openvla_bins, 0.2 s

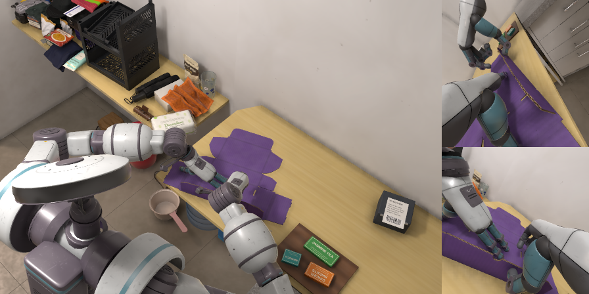R 59 179 1833, 5 50 86, 46 -78 42, 35, tips 23 20 140, 23 96 141, 8 54 93. L -64 138 1949, 4 43 90, -90 -38 22, 119, tips 16 45 130, 38 -182 114, 3 -192 122. Base. Camera 2486, 3 -63 -77

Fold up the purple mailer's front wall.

127 144 113 130 118 113 73 128 128 128 128 128 128 128 128 128 128 128 128 128 128 128 254 128 128 128 119 128 127 133 130 129 128 128 128
